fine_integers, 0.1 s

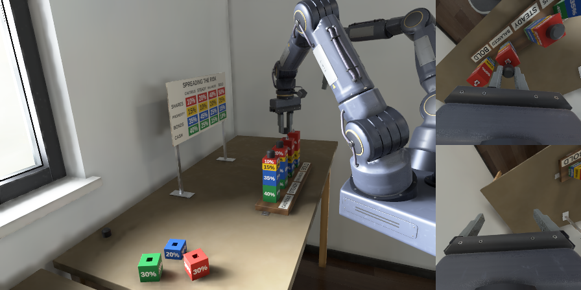R 577 -330 325, 17 2 -99, -11 99 0, 110. L 473 87 206, 0 0 -100, 18 98 1, 25. Base. Camera -318 910 493, 80 -52 -29, -56 -83 -6
57747,-33028,32472,-1695,29636,109,11000,47253,8705,20586,2861,31253,82,2512,0,0,0

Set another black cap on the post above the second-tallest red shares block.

57780,-33022,32447,-1697,29633,88,11000,46248,8639,20523,2770,31326,80,1368,-4,-2,-4
